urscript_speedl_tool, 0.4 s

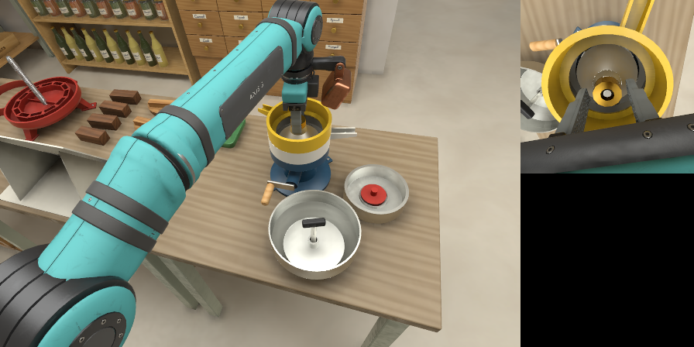R 27 513 564, 0 100 0, 18 0 98, 49. Camera 721, -9 78 62, 99 12 0

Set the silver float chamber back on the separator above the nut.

speedl(in_tool([0.001, 0.000, -0.017, -0.01, 0.00, 0.02]), a=5)
rq_move(140)
